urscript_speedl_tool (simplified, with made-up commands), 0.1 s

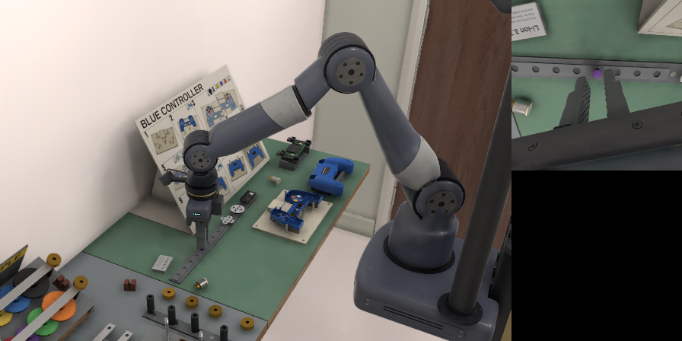R -88 821 1074, 1 100 0, 11 -1 99, 19. Base. Camera 858, 2 51 86, 100 -4 0

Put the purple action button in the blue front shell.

speedl(in_tool([-0.002, 0.003, 0.045, 0.00, 0.00, 0.00]), a=5)
rq_move(219)
set_base([0.000, 0.000, 0.00])
